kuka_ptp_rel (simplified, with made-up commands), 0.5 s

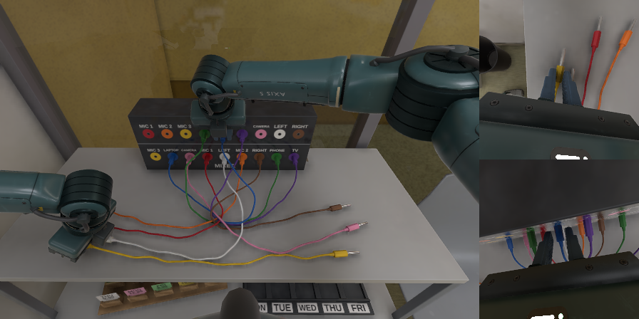R joints 99 2 -102 71 -105 72 -107, 593 44 944, 48 -1 -88, 0 -100 1, 23. L joints 100 57 -125 127 -117 91 -28, 361 325 832, 11 47 -88, 98 -22 0, 12. Torso joints 346. Base. Head 0 41. Camera 114 0 1282, 75 0 -66, 0 -100 0

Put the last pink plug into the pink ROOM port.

R: PTP_REL {A1 5.77, A2 7.55, A3 0.70, A4 16.18, A5 1.14, A6 9.00, A7 16.70}
L: PTP_REL {A1 5.36, A2 -1.05, A3 2.76, A4 -0.39, A5 0.53, A6 -1.97, A7 -17.56}
L: GRIP(0.0)
